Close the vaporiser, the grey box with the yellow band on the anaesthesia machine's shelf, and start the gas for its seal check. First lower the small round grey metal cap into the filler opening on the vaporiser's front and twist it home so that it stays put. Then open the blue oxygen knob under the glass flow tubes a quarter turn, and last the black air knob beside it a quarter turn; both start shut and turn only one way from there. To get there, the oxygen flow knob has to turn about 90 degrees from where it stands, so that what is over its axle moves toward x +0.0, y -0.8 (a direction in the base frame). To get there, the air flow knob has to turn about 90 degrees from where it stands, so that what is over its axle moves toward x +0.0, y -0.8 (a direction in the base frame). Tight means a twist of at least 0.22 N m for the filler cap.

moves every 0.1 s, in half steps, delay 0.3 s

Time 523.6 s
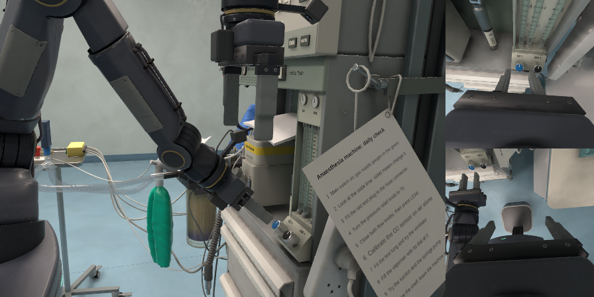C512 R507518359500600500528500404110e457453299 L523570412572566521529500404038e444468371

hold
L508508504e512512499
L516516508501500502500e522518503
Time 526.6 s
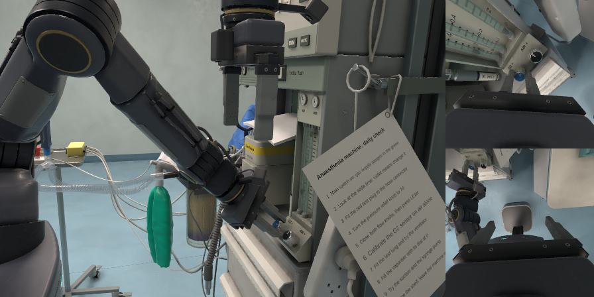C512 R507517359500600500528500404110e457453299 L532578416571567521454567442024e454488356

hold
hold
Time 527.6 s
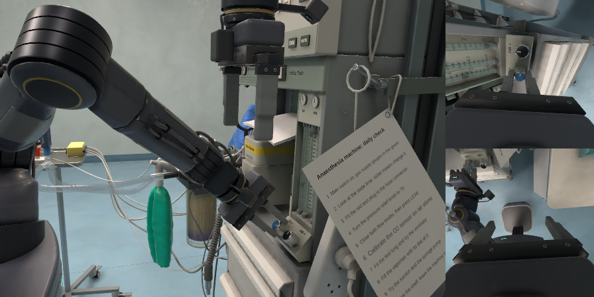C512 R507517359500600500528500404110e457453299 L532578416571567521436574481024e453496348

L496498501499498498500
L486488498486486495500e491482505
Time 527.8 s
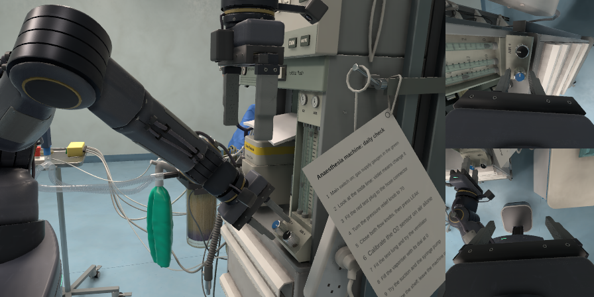C512 R507517359500600500528500404110e457453299 L531578415571567521436574481038e453496348

L477478493468470492500e481454515
L478476484447450483500e475428532
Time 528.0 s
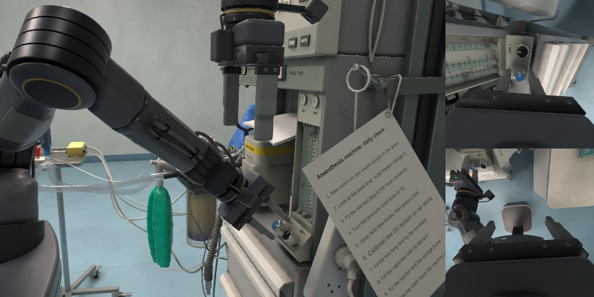C512 R507517359500600500528500404110e457453299 L531578415572567521436575481038e453496348

L485480471430434478500e474422545
L498488456420426476500e476432544
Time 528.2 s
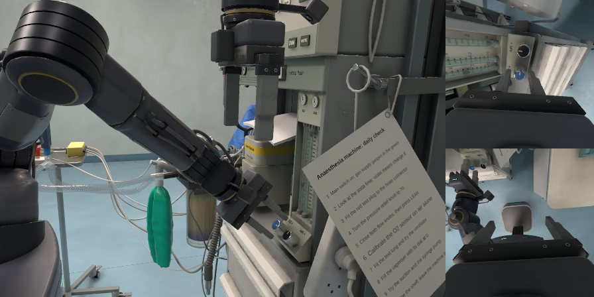C512 R507518359500600500528500404110e457453299 L530577415571567521439574472038e453495348

L511496446419426477500e484452535
L520506454420428476500e499474531
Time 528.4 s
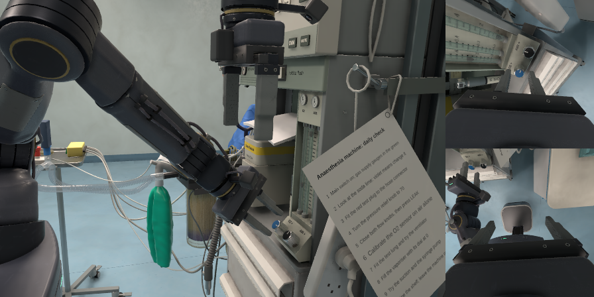C512 R507518359500600500528500404110e457453299 L528574413572566522453569446038e450488351

L522510473427432478500e512490529
L521516491441446483500
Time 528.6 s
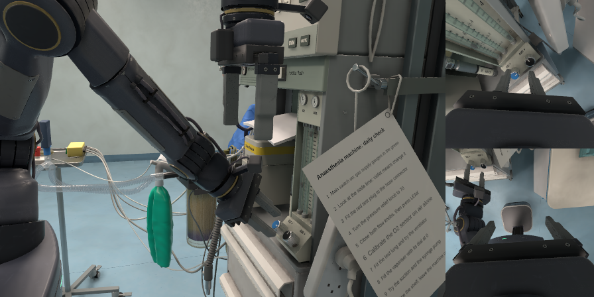C512 R507517359500600500528500404110e457453299 L528573408572566522477552418038e447481355

L521518501456460486500
L515514503477478493500
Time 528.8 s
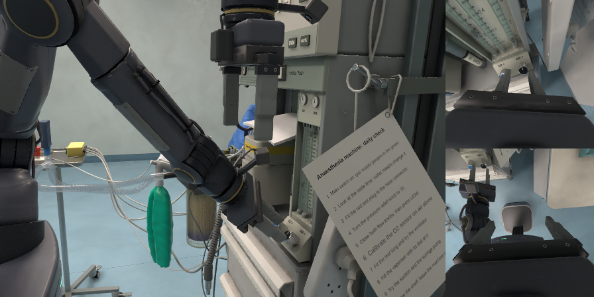C512 R507518359500600500528500404110e457453299 L531574404572566522503528404038e446478358

L507508502492494499462
L502502503
